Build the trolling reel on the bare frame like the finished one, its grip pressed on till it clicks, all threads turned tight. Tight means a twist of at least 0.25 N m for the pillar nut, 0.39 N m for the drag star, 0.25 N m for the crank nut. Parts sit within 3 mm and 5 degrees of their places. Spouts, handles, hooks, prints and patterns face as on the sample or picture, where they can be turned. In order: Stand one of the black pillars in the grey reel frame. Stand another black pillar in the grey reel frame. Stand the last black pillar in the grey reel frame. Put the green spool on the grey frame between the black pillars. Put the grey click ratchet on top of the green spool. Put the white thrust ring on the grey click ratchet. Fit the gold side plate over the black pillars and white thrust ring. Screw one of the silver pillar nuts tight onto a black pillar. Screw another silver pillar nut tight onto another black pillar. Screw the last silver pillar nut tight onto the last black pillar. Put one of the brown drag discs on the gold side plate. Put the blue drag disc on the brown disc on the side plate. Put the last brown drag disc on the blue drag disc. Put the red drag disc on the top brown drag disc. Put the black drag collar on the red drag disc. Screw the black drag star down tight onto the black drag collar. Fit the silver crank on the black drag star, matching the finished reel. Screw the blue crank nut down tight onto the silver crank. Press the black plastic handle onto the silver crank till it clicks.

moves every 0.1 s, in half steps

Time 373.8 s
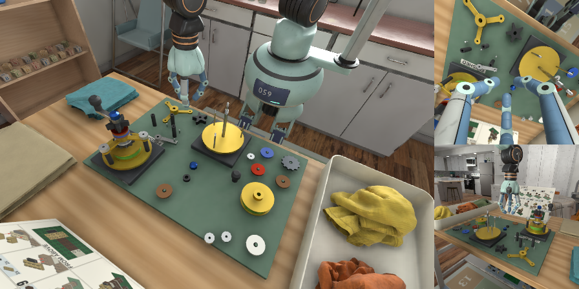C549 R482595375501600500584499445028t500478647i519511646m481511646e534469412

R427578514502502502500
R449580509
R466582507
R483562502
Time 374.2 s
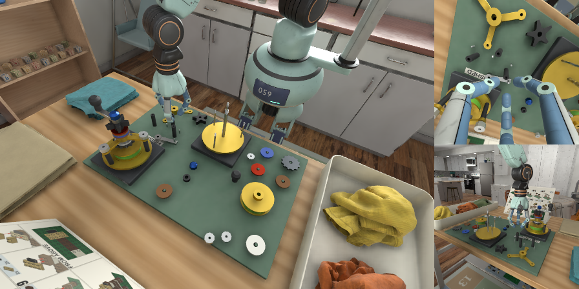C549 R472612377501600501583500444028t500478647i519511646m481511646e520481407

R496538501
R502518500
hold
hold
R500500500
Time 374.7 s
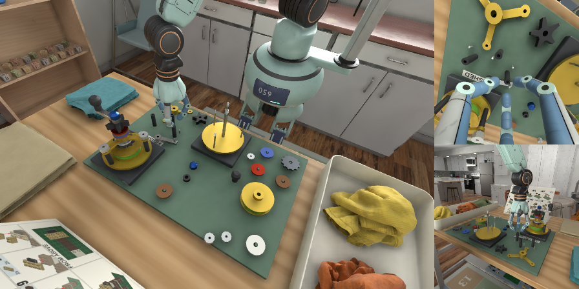C549 R472616377500600501583500444028t500478647i519511646m481511646e517484405

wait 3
R500508498
R501518496
R501530494
R501538496t500506500i496498500m504498500
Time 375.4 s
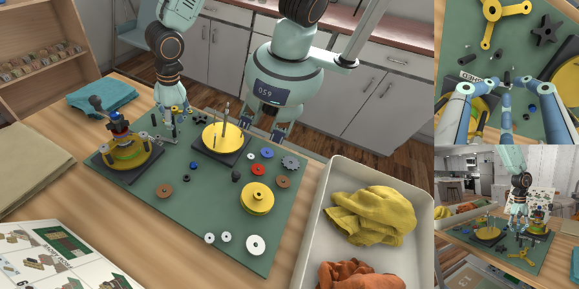C549 R472619376500600501583500444028t500478647i519511646m481511646e516486404

R498532498
R500520498t500506500i496498500m504498500
R500510498t500506500i496498500m504498500
R500504500t500506500i496498500m504498500
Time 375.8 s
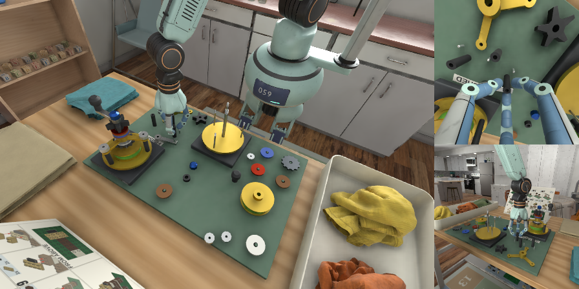C549 R472624376500600501583500444018t500484647i515509646m485509646e514490402

Rt500506500i496498500m504498500
Rt500506500i496497500m504498500
Rt500501500i500499500m504497500
Rt500504497i495497497m505497497
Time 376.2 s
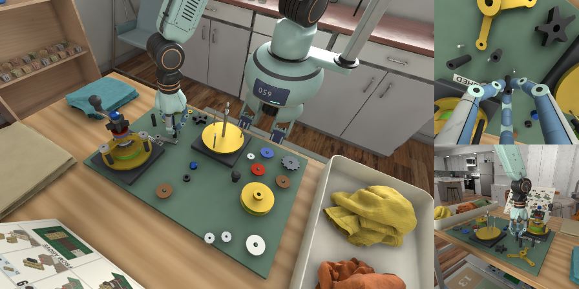C549 R472624376500600500583500444011t500489648i513508647m488507647e514490402

Rt500508495i489494494m510494494
Rt500511494i487493492m511493492
R500498500t500508496i490494494m509495495
R500488500
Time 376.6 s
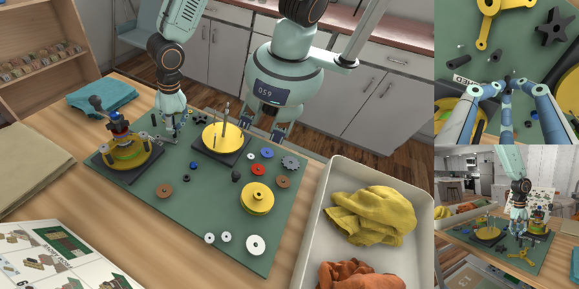C549 R472624376500600501583500444009t500490646i512507646m489506646e514490402

R500476500i491495495
R507462497
R516450491
R537440480
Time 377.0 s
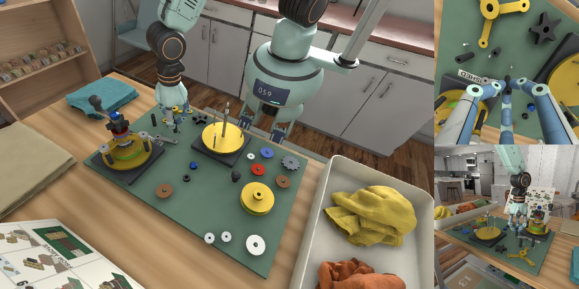C549 R474616375500600500583500444009t500490646i512507646m489507646e518484404

R556438472
R565440466i489495495m510494495
R568442462t500509496i488495494m511494494
R570442464t500510495i487494493m512493493
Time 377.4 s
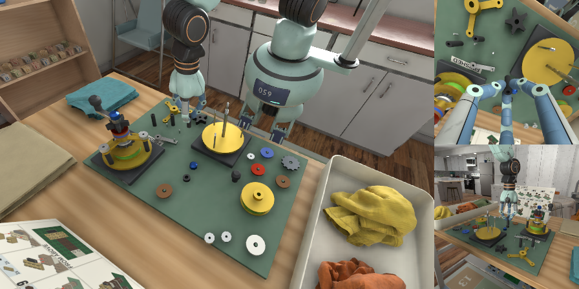C549 R487603368500600500583501444009t500490646i512507646m488507646e531474405

R568444464i486493493m513492492
R563448465i486493492
R560454469
R547470476m514493492
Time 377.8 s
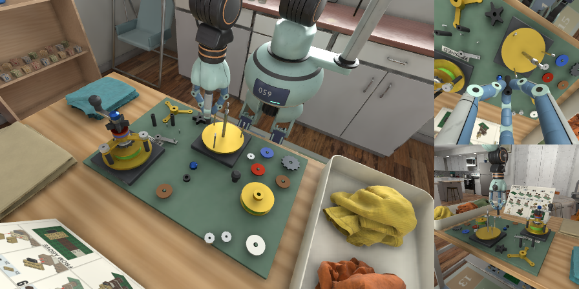C549 R501591360500600501583501444008t500490646i511507646m488506646e542468408

R530490484t500509496i488494494m513494493
R514506491498500500500t500508496i489495494m511495494
R505516497t500506497i491495496m510495495
R500514500i490495495
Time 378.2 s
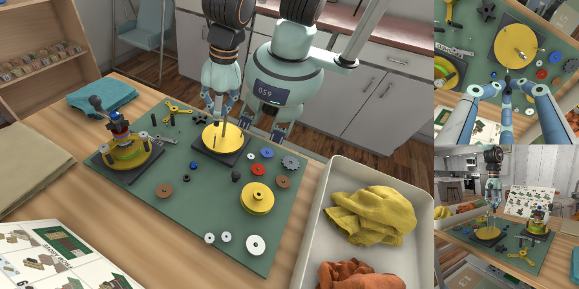C549 R506592358500600500583500444009t500490646i512507646m488507646e543467407

hold
hold
hold
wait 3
R498510498500500498500
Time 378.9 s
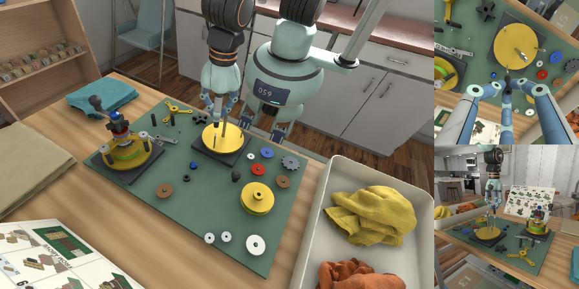C549 R506592358500600500583500444009t500490647i512507647m488507646e543468407

R498522498
R498528498502500498500
R500528498502500498500
R500522498
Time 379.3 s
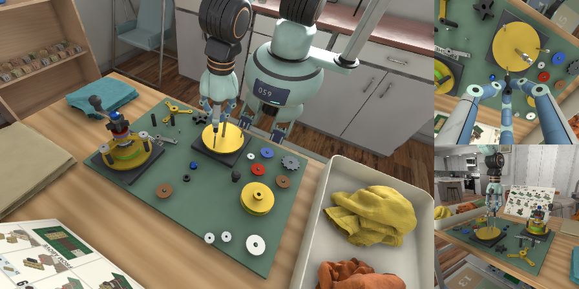C549 R505598358501600501583500444009t500490647i512507647m488507646e540471404

R500516500
R500520500
R500530500
R500540500
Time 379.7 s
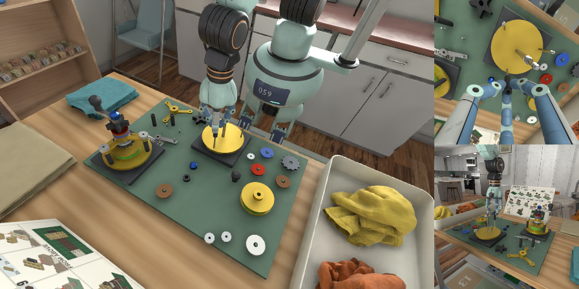C549 R506603358501600501583500444009t500490647i512507647m488507646e538473401

R500548500
R500550500
R500546500
R500532500
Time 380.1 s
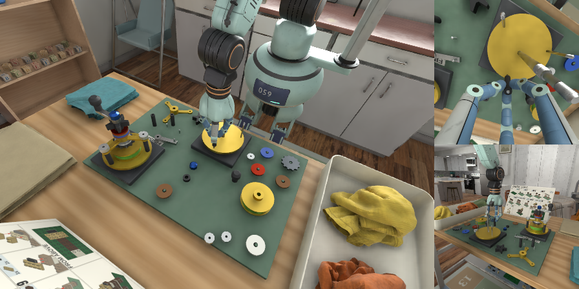C549 R506613358502600501583500444009t500490647i512507647m489507646e535479396

R500518500
R500508500
hold
hold
Rt500503498i495497497m505498497
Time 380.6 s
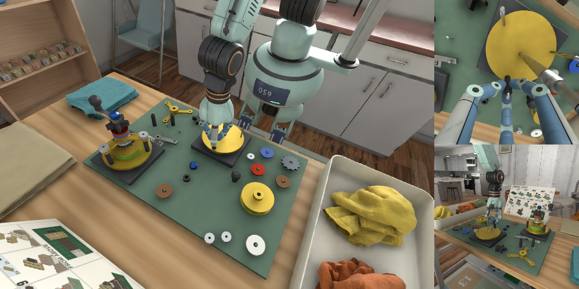C549 R506616358501600501583500444009t500490647i512507647m489507646e534480395

Rt500499500i499500500m501500500
Rt500498500i502501500m498501500
Rt500496500i504502500m496502500
Rt500491500i507504500m493504500
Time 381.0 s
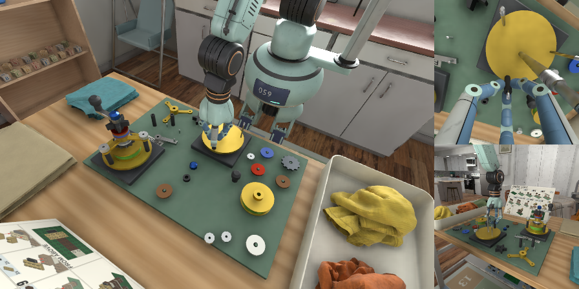C549 R506615358501600501583500444013t500488647i514508647m487508646e534480395

Rt500491500
Rt500494500i502501500m497502500
hold
hold
hold
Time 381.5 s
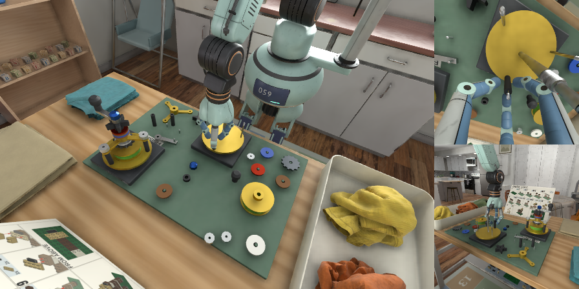C549 R506616358501600501583500444026t500479647i518510647m482511646e534480395

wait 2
R500494500
R500482500
R500460500
R500434500
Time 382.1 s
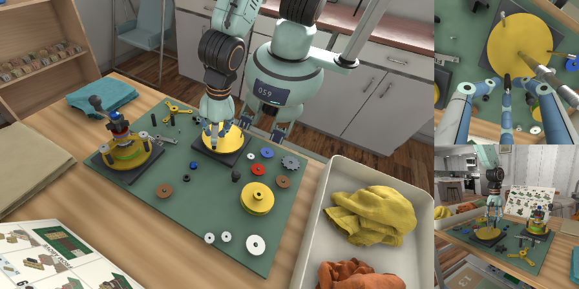C549 R505611358501600501583500444026t500479647i518510647m482511646e536477397

R492418508
R477414521500502500500
R459428538t500499500i501501500m499500500
R441452554500504500500
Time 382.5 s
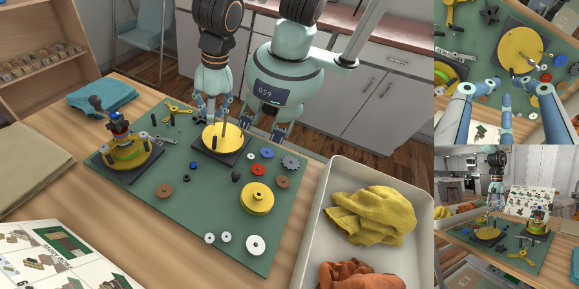C549 R501594362501600501583499444026t500479647i518510647m482511646e540469408

R428478566
R423498569500504502500i501500500
R421514568500504502500
R426526565502504502500
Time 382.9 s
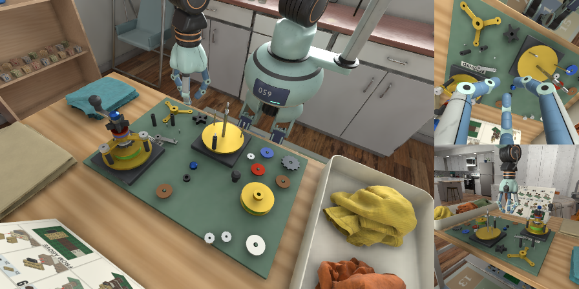C549 R484592377501600500581499441028t500478647i519511647m481511646e534468414

R431542562502504502500
R438558556500504502500
R453570543
R471578528
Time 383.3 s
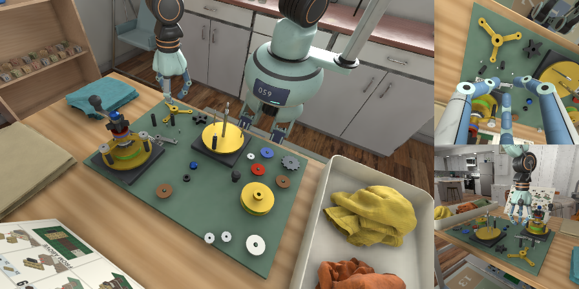C549 R471604389501600499579499439028t500478647i519511647m481511646e522475414

R485570513
R495548503
R500526500
hold
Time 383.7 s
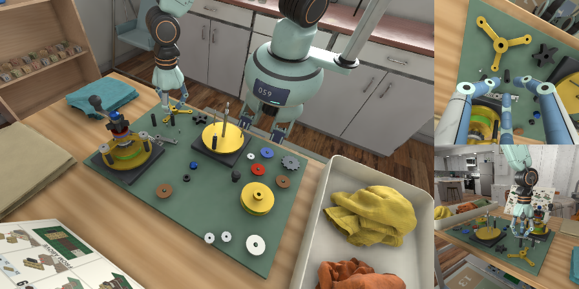C549 R469615390500600500579500439028t500478647i519511647m481511646e515482412

hold
R500500500
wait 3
R500508498
R500518498
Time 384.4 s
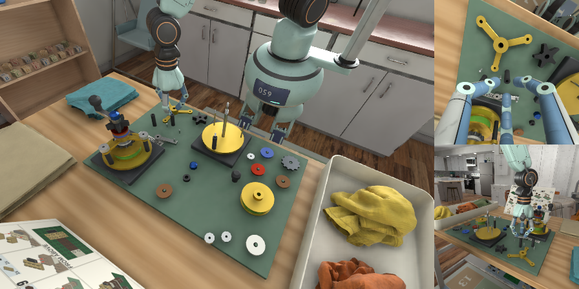C549 R469616390500600500579500439028t500478647i519511647m481511646e515482411

R498530498
R498536498t500505500i496498500m504498500
R500532498
R500520500500502500500t500505500i496498500m504498500
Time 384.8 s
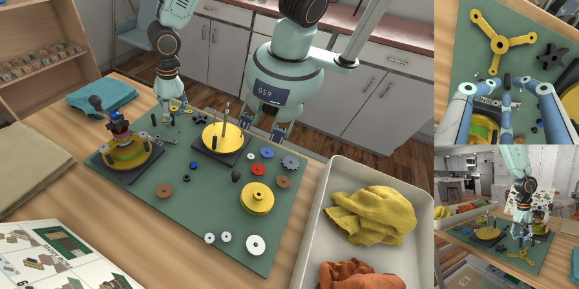C549 R469623390500600500579500439022t500482647i517510647m483510647e512487409

R500510500t500505500i495497500m504498500
R500504500500500500500t500505500m504498500
Rt500505500i495497500m504498500
Rt500505500i495497500m504497500
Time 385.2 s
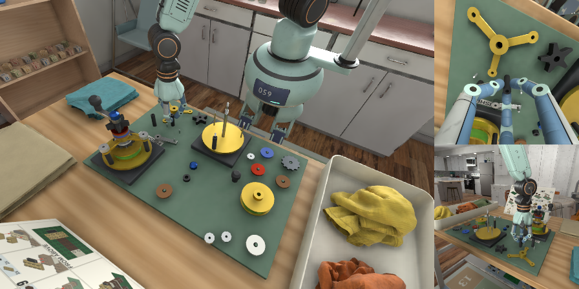C549 R469624390500600500579500439013t500487647i513507647m487507647e511488409

Rt500500499i499500500m505497500
Rt500503498i496497497m504498498
Rt500508496i490494494m509495494
Rt500511495i487492492m511494492
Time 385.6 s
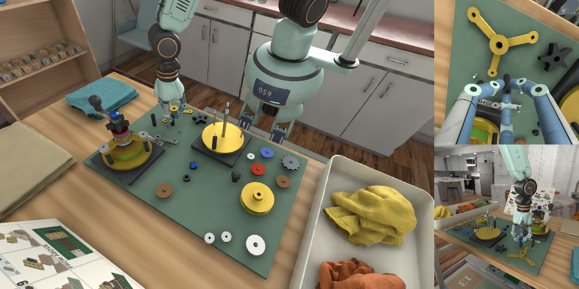C549 R469624390500600500579500439011t500487647i512507647m488506647e511487409

R500498500t500508496i490494494m509495494
R500488500
R502476500m509496496
R508462500i491494495
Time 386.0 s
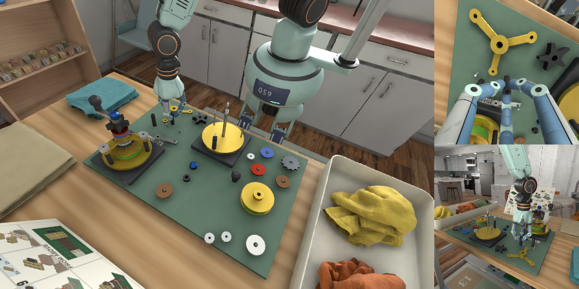C549 R469622390500600500579500439009t500488646i511507646m489506646e512486410

R517450498
R539442492i491493495m510495495
R560442489
R573442486t500509496i489493494m511494494
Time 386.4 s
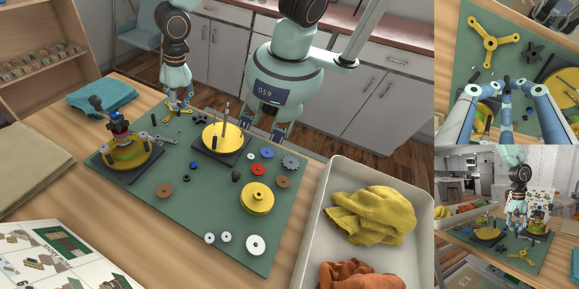C549 R477610388500600500579500439009t500488646i511506647m489507646e522476412

R577444487t500510495i488492492m512493493
R577446487i487492492
R579446485t500510495
R575450486m513493492
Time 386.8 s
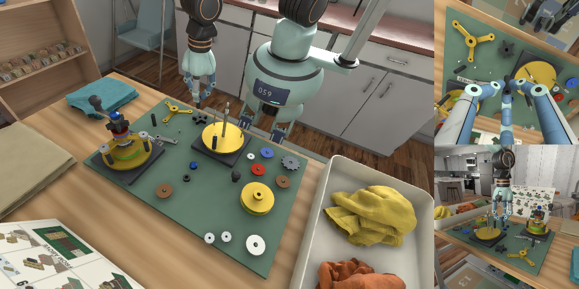C549 R494598385499600500579501439009t500489646i511506646m489506646e538465416

R566456488
R549474491
R532492493
R515508495
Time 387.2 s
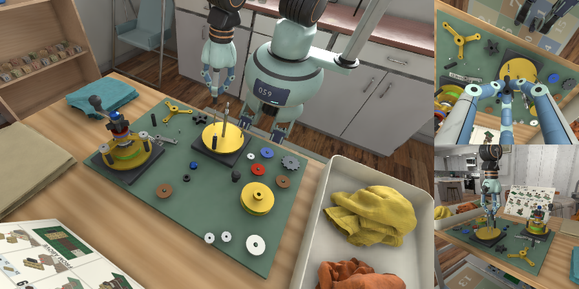C549 R505591383499600500579500439008t500489646i511506646m489506646e547461420

R504518499
R500514500
hold
hold
hold
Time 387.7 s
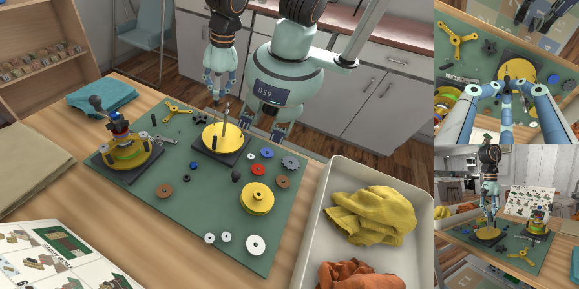C549 R506594383500600500579500439008t500489646i511506646m489506646e545462419

hold
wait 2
R500510500502500498500
R498522500504500499500
R498526500504500499500
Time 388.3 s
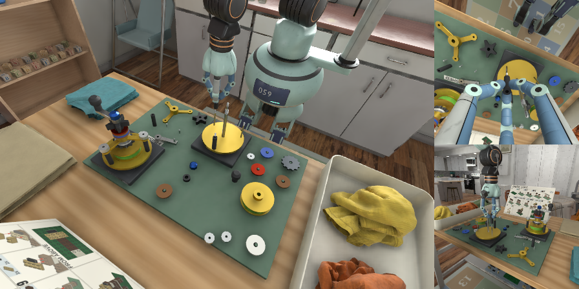C549 R506597383501600502579501439008t500489646i511506646m489506646e544463417

R500522500
R500520500i488491492m512493493
R500522500
R500536500
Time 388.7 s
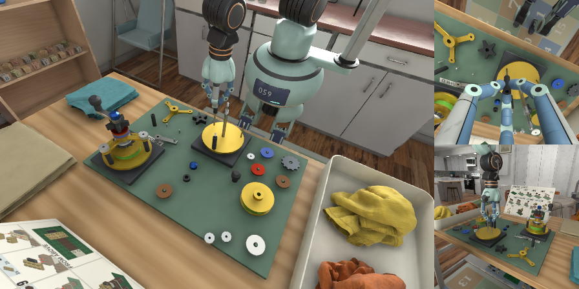C549 R506602383501600503579501439009t500489646i511506646m489506646e541465414

R500552500
R500556500
R500552500
R500538500
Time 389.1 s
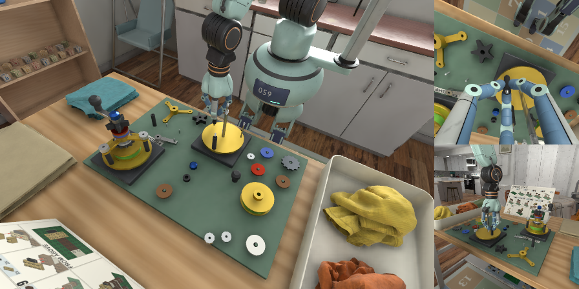C549 R506614383501600503579501439009t500489646i511506646m489506646e534471407

R500524500
R500510500
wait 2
Rt500508496i490493495m509495495
Rt500503499i497498499m503498499
Rt500499500i501501500m499501500
Rt500497500i503501500m497502500
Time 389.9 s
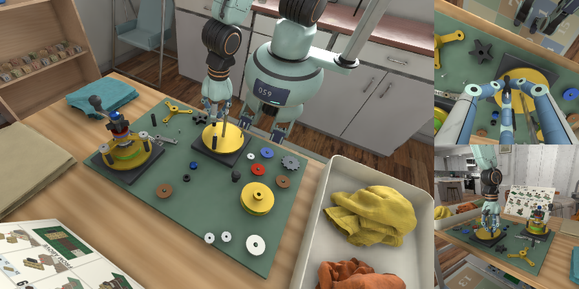C549 R506615383501600503579501439010t500488647i512507647m489507646e533473406

Rt500495500i504502500m496502500
Rt500492500i506503500m493504500
Ri504503500m495503500
Rt500496500m497502500
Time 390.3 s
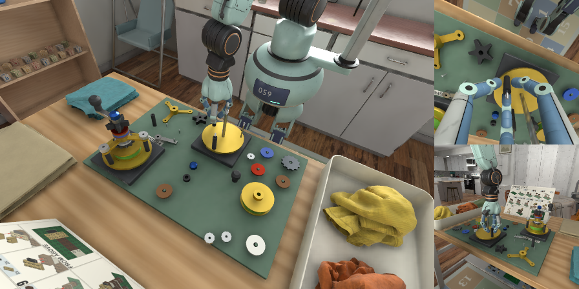C549 R506616383501600503579501439023t500480647i517509647m483510646e532473405

Rt500499500
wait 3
R500498500
R500488500
R500474500
